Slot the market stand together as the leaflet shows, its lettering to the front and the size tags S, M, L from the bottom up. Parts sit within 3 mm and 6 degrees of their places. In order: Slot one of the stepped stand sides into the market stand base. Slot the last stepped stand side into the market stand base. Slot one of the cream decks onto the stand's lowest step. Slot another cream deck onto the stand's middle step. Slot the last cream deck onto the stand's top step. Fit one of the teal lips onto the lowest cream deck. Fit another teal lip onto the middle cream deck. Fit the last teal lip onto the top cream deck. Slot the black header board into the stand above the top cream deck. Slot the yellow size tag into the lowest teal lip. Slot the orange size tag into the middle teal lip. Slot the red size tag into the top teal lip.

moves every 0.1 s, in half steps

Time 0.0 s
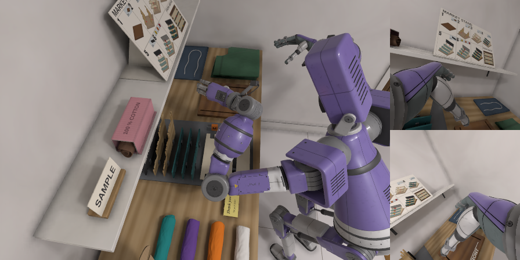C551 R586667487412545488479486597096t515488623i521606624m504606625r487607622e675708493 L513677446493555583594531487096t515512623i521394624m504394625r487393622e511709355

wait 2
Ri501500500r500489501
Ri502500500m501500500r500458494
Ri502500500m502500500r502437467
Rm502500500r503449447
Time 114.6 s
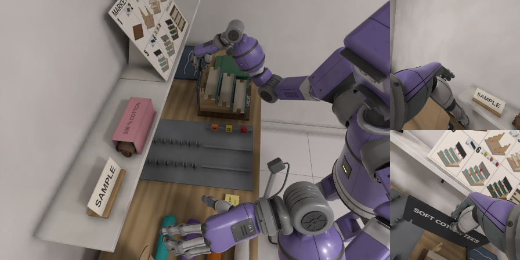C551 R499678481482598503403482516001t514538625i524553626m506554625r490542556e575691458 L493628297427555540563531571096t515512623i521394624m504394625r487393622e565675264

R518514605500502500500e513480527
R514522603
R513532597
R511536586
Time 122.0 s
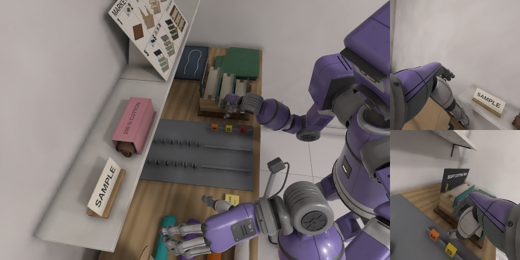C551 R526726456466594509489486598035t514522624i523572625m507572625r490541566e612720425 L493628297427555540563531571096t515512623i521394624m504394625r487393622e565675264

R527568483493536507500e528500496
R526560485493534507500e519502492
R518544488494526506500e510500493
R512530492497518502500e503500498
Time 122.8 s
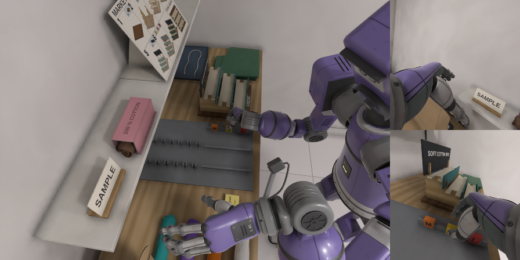C551 R532740452464592514517491598035t514522624i523572625m507572625r490541566e617720424 L493628298427555540563531571096t515512623i521394624m504394625r487393622e565675264

hold
hold
R500518500t501502500i500498500m500497500
R500532500498498501500t501504500i500496500m500495500
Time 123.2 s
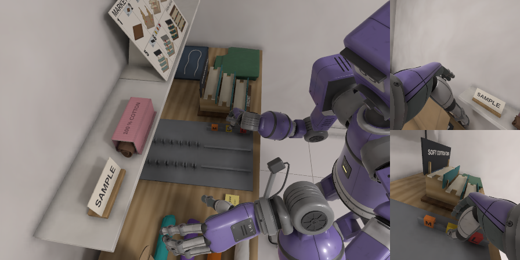C551 R532742452464592514517492598033t515523624i523571625m507570625r490541566e617720424 L493628298427555540563531571096t515512623i521394624m504394625r487393622e565675264

R502536499e513498506
R502526499t500503500i500496500m500495500e509496513
R501518502t500503500i500496500m500495500
R500508500i500496500m500495500
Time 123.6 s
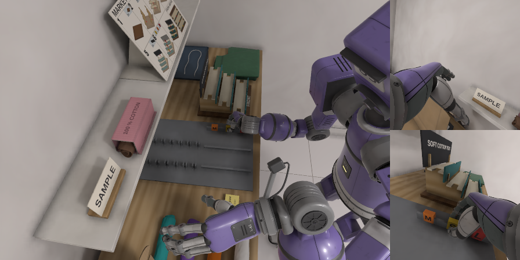C551 R532747452464592513516492598023t515527624i523565625m507564625r490541566e619719425 L493628298427555540563531571096t515512623i521394624m504394625r487393622e565675264

Rt500503500i500496500m500495500
R500500500t500503500i500496500m500495500
Rt500503500i500496500m500495500
Rt500503500i500496500m500495500
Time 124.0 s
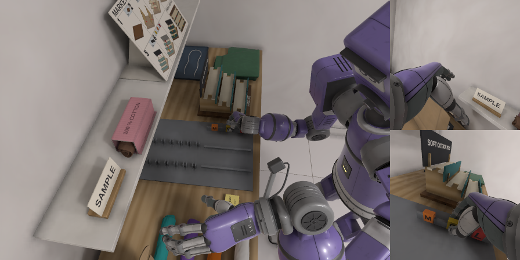C551 R532747452464592513516492598014t515530624i523560625m507559626r490541566e619719425 L493628298427555540563531571096t515512623i521394624m504394625r487393622e565675264

Rt500503500i500495500m499500500
Rt500504500i500495500
Ri500497500
R499498498t500501500m500497499
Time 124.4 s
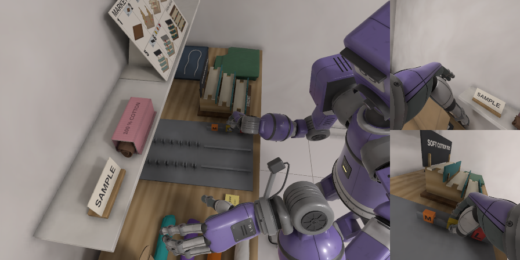C551 R532747452464592513516492598011t515533624i524558626m506559626r490541566e619719425 L493628298427555540563531571096t515512623i521394624m504394625r487393622e565675264

R499482498t500507498i499495498m500494498r500500499
R500466500t501514495i498492496m500491496r500500497
R496458505500492500500t502516494i498491496
R492460510502484499500t502517495i499491497m500492497r500500497
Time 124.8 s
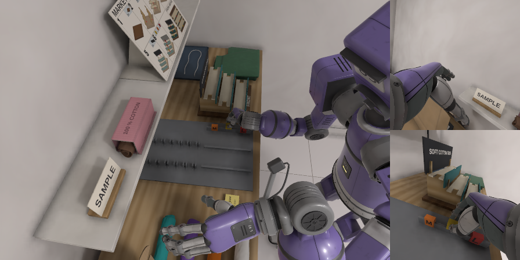C551 R531740453464592512513492599008t515534624i523557625m506557625r490541563e618719426 L493628297427555540563531571096t515512623i521394624m504394625r487393622e565675264

R487456520501474497500t502516495r500500497e502486547
R485450529501468497500e506480561
R486444538499464498500m499491496r500500497
R487442542499462498500
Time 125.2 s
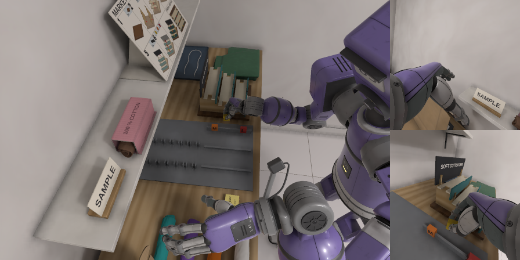C551 R528729459463593503489492599008t515534624i524556625m507557626r490541559e619716437 L493628298427555540563531571096t515512623i521394624m504394625r487393622e565675264

R490440547502460499500r500501497
R495442551502462499500
R502442558501462497500
R508444564499462498500m499492496r500501499
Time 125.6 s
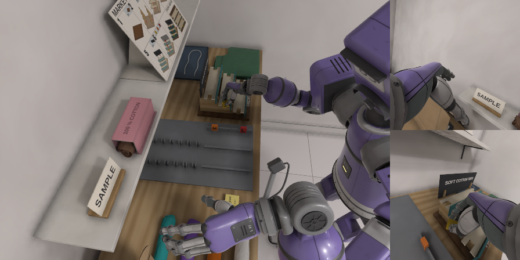C551 R528717470465594494462492592008t516534624i524556625m507557626r490542557e622708450 L493628297427555540563531571096t515512623i521394624m504394625r487393622e565675264

R517452570499462498500
R527462575499462498500
R539476575500462500500
R547492572502462499500
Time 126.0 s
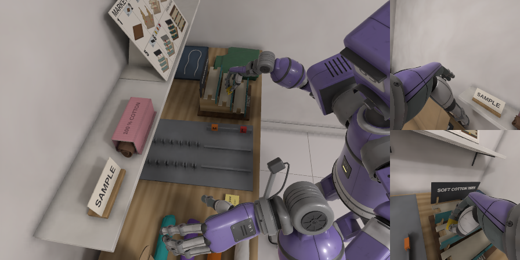C551 R534710485469594484438492578008t515534624i524556625m506557625r490542557e631698459 L493628298427555540563531571096t515512623i521394624m504394625r487393622e565675264

R554510568502462499500
R556522561501462497500
R555534552499462498500
R554542543502462499500
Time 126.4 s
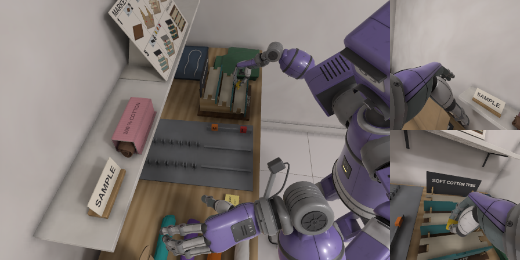C551 R546716497476594477419493558008t515534624i524556625m506557625r490542556e641692461 L493628298427555540563531571096t515512623i521394624m504394625r487393622e565675264

R550548532502462499500
R546552527501462497500
R540550522501464497500
R534548516501466497500t503517494r499501499
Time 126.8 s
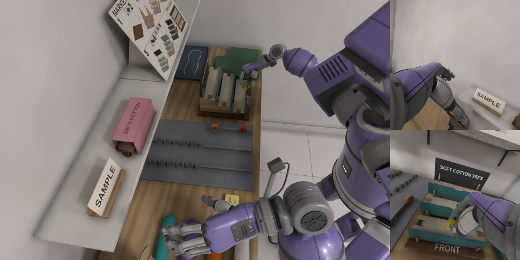C551 R556726502484595472406494534008t516534624i524556625m506557625r490542556e643690462 L493628298427555540563531571096t515512623i521394624m504394625r487393622e565675264

R523538509502472499500
R515524505500480500500
R508512502
hold
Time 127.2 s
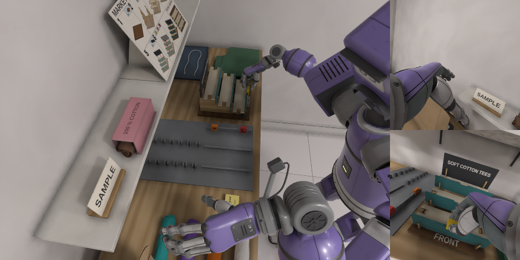C551 R559731503487595470403494523008t516534624i525557625m506557625r489543556e641690463 L493628298427555540563531571096t515512623i521394624m504394625r487393622e565675264

hold
hold
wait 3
R498502501507494496500
R496504501511488491500
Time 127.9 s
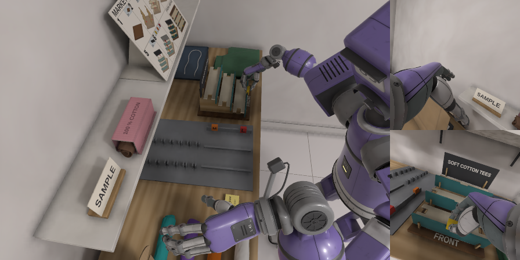C551 R559731503489595472402495522008t516534624i525557625m506557625r489543556e641690463 L493628298427555540563531571096t515512623i521394624m504394625r487393622e565675264

R496508501509492492500
R498512501
R498510501
R496506501
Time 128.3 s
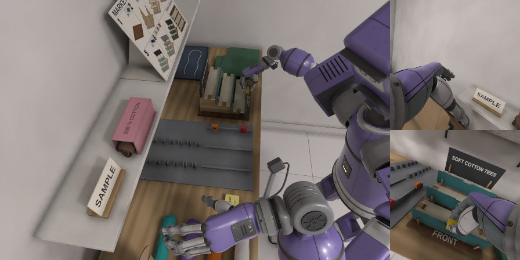C551 R558733504493597475402498518008t516534624i525557625m506557625r489543556e640689464 L493628298427555540563531571096t515512623i521394624m504394625r487393622e565675264

R496508501
R497512499
R500514500
R501512497
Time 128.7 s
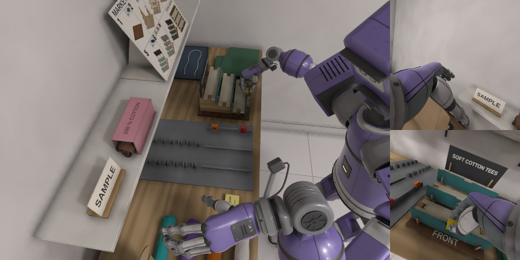C551 R558735504493597475402498518008t516534624i525557625m506557625r489543556e639690464 L493628298427555540563531571096t515512623i521394624m504394625r487393622e565675264

R501508497
R499504496498500501500
R500504500489500502500
R501506504481500503500
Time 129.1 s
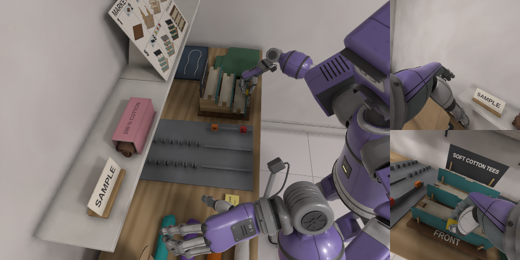C551 R558736503493596472402498518008t516534624i525557625m506557625r489543556e639690464 L493628297427555540563531571096t515512623i521394624m504394625r487393622e565675264

R501506504483500504500
R501504504
hold
hold
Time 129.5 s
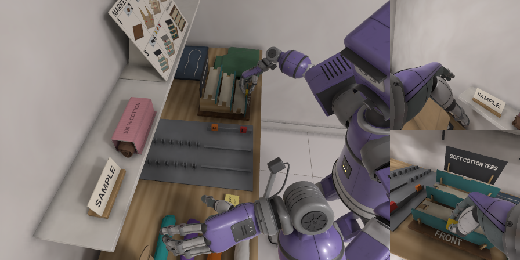C551 R558737504491593465402497518008t516534624i525557625m506557625r489543556e636690465 L493628297427555540563531571096t515512623i521394624m504394625r487393622e565675264

hold
Rt501512496i498493497m500494497
R500500500t500504499i499498499m500498499
Rt500499500i500501500m500501500
Rt500499500i500501500m500501500
Rt500499500i500502500m500502500
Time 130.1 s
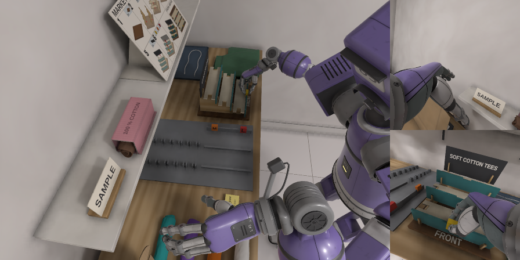C551 R558737504491593465402497518011t516532624i524558626m507558626r489543556e636690465 L493628297427555540563531571096t515512623i521394624m504394625r487393622e565675264

R500498500t500498500i500502500m500502500
R500482500t500494500i500507500m500507500r500499502
R499464498t500489500i500512500m500512500r500499505
R494458487500508500500t499492500
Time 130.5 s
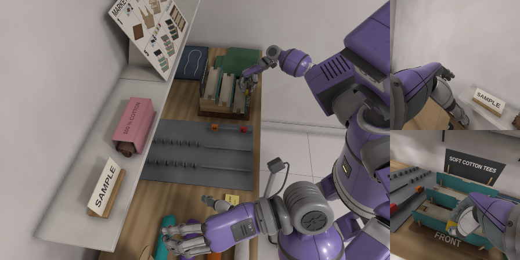C551 R558733504491593465402497518024t516526624i524565625m507565625r489542558e637689465 L493628298427555540563531571096t515512623i521394624m504394625r487393622e565675264

R485464474500518500500t499496500r501499505
R477464458500528500500i499502500r501499505
R470460446501536502500
R464462437501538502500r500499503
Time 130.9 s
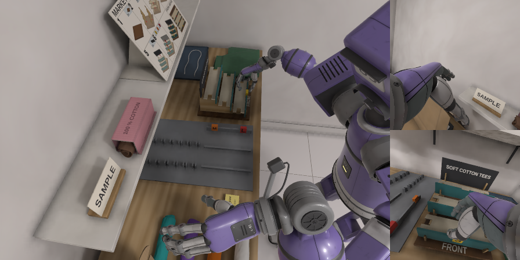C551 R553725496485594468407497536034t515522624i524571625m507571626r490541564e643690461 L493628298427555540563531571096t515512623i521394624m504394625r487393622e565675264

R460464435501538502500r500499502
R456470433499540503500
R454476432499540503500
R455488434499540503500
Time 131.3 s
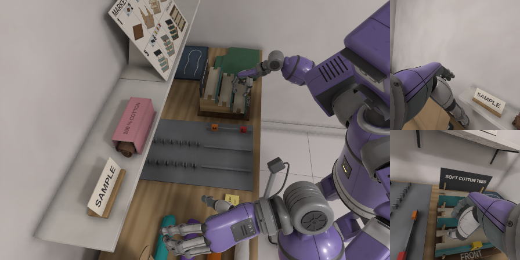C551 R544719482476594475421496561034t515522624i523571625m507571626r490540566e644694457 L493628297427555540563531571096t515512623i521394624m504394625r487393622e565675264

R453496435501540502500
R452508441501540502500
R452516445501540502500
R458524453499540503500
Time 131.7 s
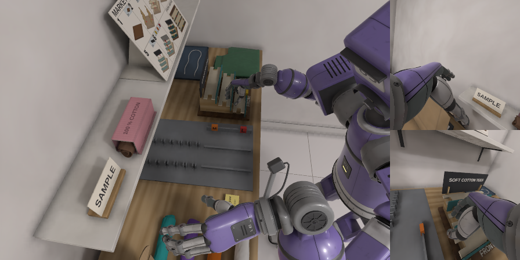C551 R534720470468593484441494581034t515522624i523571625m507571626r490540566e635704452 L493628297427555540563531571096t515512623i521394624m504394625r487393622e565675264

R458528458501540502500
R462532463501540502500
R462536467501540502500
R464538471500540500500
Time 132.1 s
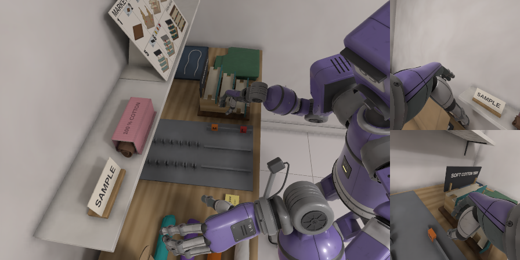C551 R526726462463593494467493594034t515522624i523571625m507571626r490540566e622713441 L493628298427555540563531571096t515512623i521394624m504394625r487393622e565675264

R465538472500540500500
R468538476503540501500e443522449
R471536478503538501500e445516452
R474534481501538502500e447512451
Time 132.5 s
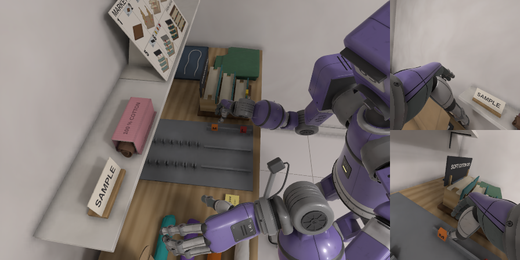C551 R519734457463593505495492600034t515522624i523571625m507571626r490540566e609718430 L493628297427555540563531571096t515512623i521394624m504394625r487393622e565675264

R476532485501536502500e450508456
R481524489501528502500e461502473
R488516493500518500500e475500490
R493506497500508500500e487498499
